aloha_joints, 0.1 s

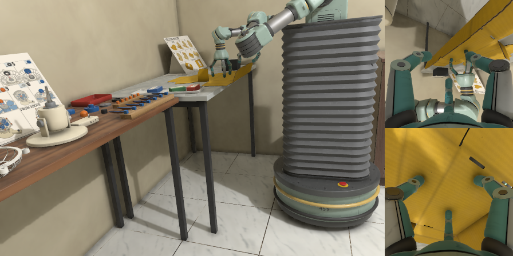R joints 69 19 -74 68 104 -109 -97, 586 -128 777, -1 0 -100, -100 4 1, 105, tips 0 -61 147, 53 30 146, -53 29 147. L joints 55 30 -68 135 75 -100 3, 413 -4 879, 38 -50 -78, 53 81 -25, 75, tips 0 45 146, 40 -23 146, -40 -23 147. Torso joints 326. Base. Camera 65 1673 1029, 37 -88 -30, -93 -36 -10
[0.953, 0.524, -1.183, 2.359, 1.307, -1.738, 0.059, 0.53, 0.000, 0.045, 0.146, 0.040, -0.023, 0.146, -0.040, -0.023, 0.147, 1.196, 0.335, -1.300, 1.185, 1.810, -1.902, -1.684, 0.74, 0.000, -0.061, 0.147, 0.053, 0.030, 0.146, -0.053, 0.029, 0.147, 0.326, 0.000, 0.000, 0.000]

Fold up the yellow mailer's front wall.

[0.825, 0.734, -1.006, 2.306, 1.490, -1.418, -0.089, 0.53, 0.000, 0.046, 0.147, 0.040, -0.023, 0.146, -0.039, -0.023, 0.147, 1.172, 0.337, -1.304, 1.190, 1.774, -1.878, -1.701, 0.72, 0.000, -0.061, 0.147, 0.048, 0.025, 0.147, -0.050, 0.035, 0.148, 0.325, 0.000, 0.000, 0.000]
